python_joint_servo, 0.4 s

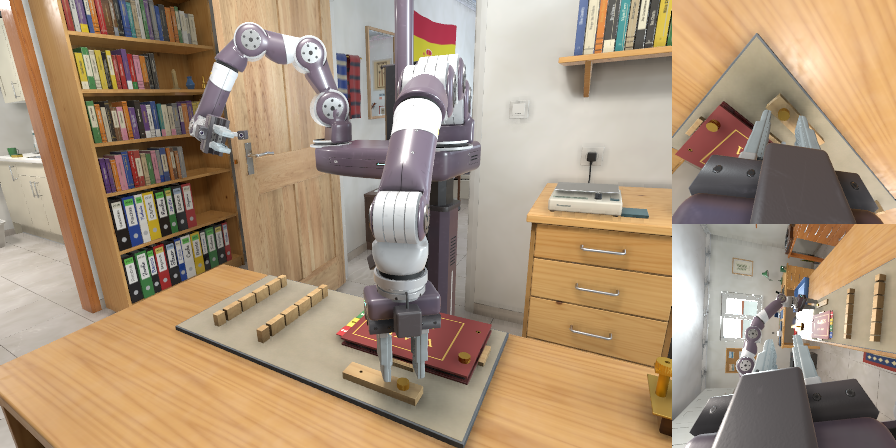R joints 37 19 45 87 -110 -92 99, 412 -203 350, 32 94 -13, 26 -22 -94, 26. L joints 20 76 11 45 0 50 25, 552 373 54, -1 0 -100, 71 -71 -1, 36. Torso joints 786. Base. Camera 959 629 415, -71 -64 -29, -65 75 -6
right.servo_j([0.650, 0.335, 0.789, 1.522, -1.920, -1.599, 1.726])
right.gripper.move(0.026)
left.servo_j([0.350, 1.320, 0.198, 0.778, -0.006, 0.869, 0.441])
left.gripper.move(0.036)
torso.move(0.786)
base.move(0.000, 0.000, 0.000)

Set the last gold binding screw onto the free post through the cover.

left.servo_j([0.352, 1.406, 0.169, 0.710, -0.006, 0.878, 0.438])
